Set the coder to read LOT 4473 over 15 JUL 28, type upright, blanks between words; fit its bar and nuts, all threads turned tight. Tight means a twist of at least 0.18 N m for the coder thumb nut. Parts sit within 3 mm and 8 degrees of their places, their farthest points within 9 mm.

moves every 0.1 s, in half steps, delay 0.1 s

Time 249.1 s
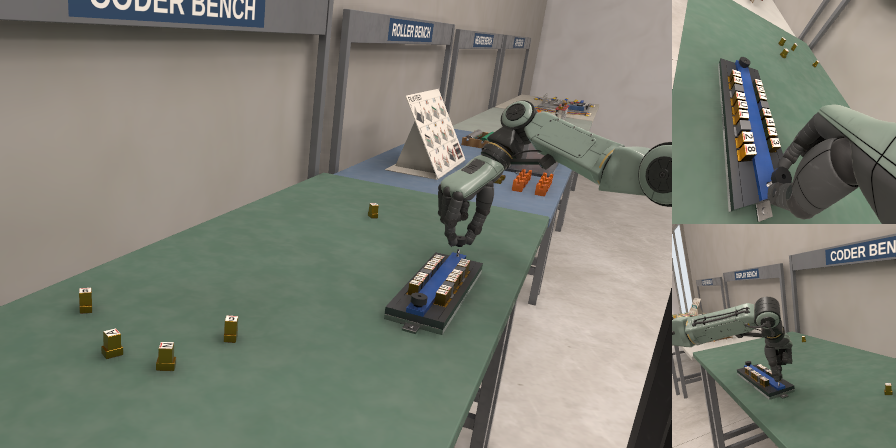C518 R572599548500600500410500456008t520538648i521577650m508554578r487551570e641546493

Rt500506499m500500499
Ri501494499
R501504497t501507498i501493498m500499501r500500501
R501506497
R501508497t501506499i501495499
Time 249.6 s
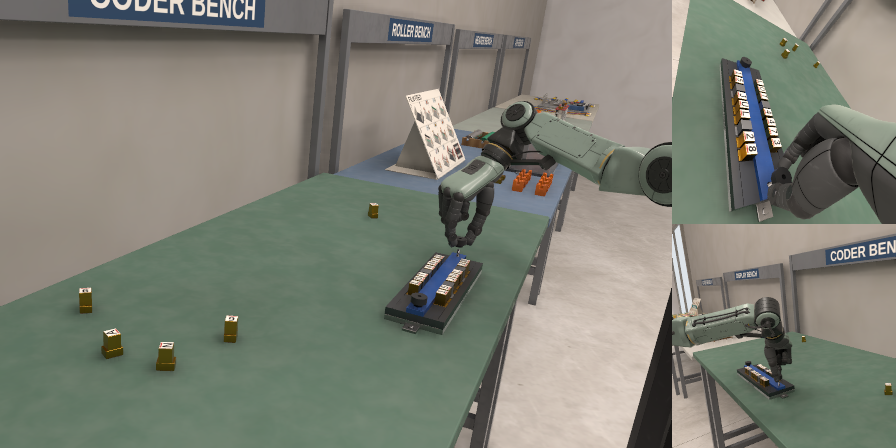C518 R572600548500600500411500455008t520538649i521577650m508553577r487551568e641546493

R500508500i500494499m500500501r500499501
R500510500t501510498i501490498m500501500
R500510500t500508498i501491498m500501499r500500499
R500512500t500506498i501494498
R500512500500504500500t500505499i501495499m500499500r500501500
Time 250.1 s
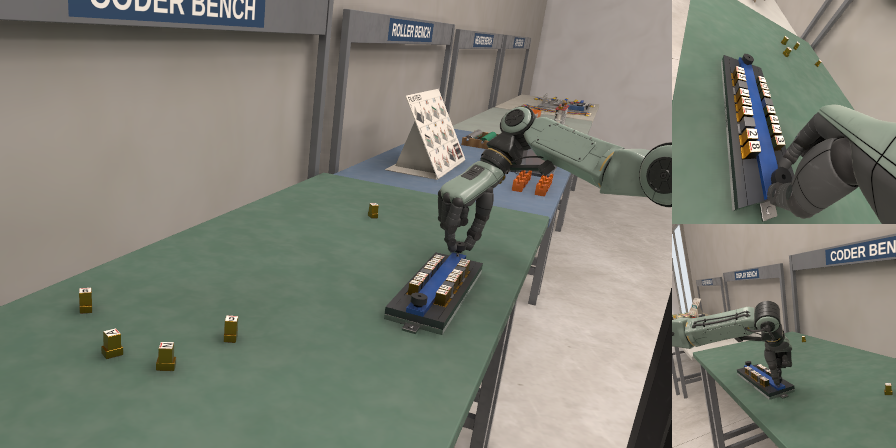C518 R572602548500600500411500455009t520538649i521577650m508554577r487551569e642546493

R500508500500524500500t500504499i500497499m500499502r500499502
R500504500500548500500m500499504r500499503
R501502497500558500500r500499503
R499500498502560499500i501496499m500500503r500499503
R499502498503562501500t502506499i501494499r500500501
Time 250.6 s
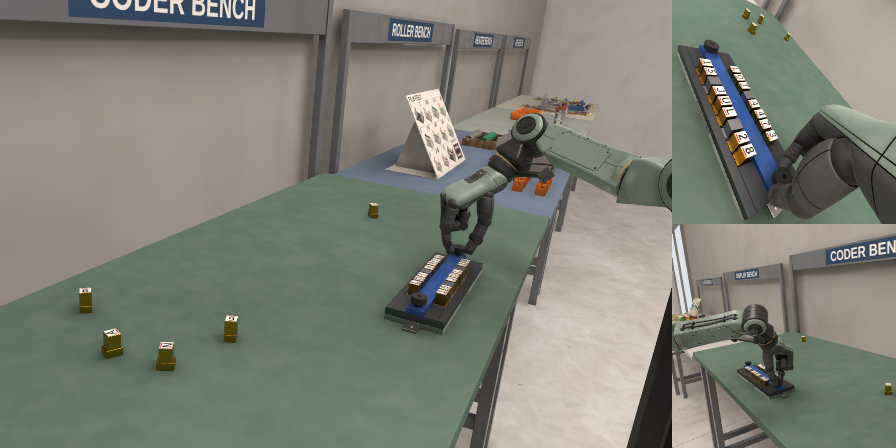C518 R572604548500600500401500489009t518537649i520578650m509553581r487550572e646548485

R499502498501558502500t502507499i501493499m500500499r500500499
R500500500501536502500t502508498m500500497r500501497
Rt502506498
R500502500500502500500t502504499i500495499
Rt501503499i500496499m500500501r500500501
